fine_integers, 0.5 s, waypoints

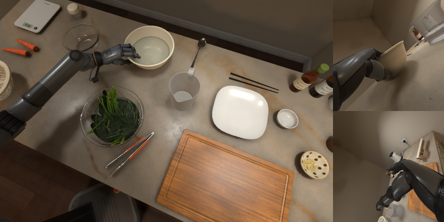R 521 -78 483, 51 86 -1, 83 -49 -25, 96, tips 17 -13 122, 29 106 124, 6 107 125, -18 107 121. L 578 605 44, 69 -3 -72, -72 3 -69, 17, tips 17 -42 124, 27 -87 125, 6 -63 124, -15 -75 121. Camera 547 74 714, 12 33 -94, 92 -38 -2
52057,-7835,48274,-16458,-6792,-13995,9600,1683,-1267,12194,2905,10594,12350,560,10698,12462,-1797,10677,12109,57825,60538,4366,-17427,18142,-7356,1661,1673,-4191,12397,2724,-8711,12459,560,-6294,12443,-1513,-7537,12107

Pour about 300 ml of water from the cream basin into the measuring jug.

52179,-7697,48235,-16471,-6792,-13987,9600,1682,-1267,12195,2905,10593,12350,560,10697,12462,-1797,10676,12109,57805,60618,3932,-17473,18160,-7337,0,2133,-7541,10798,2509,-6580,12244,560,-5050,12035,-1482,-6882,12026
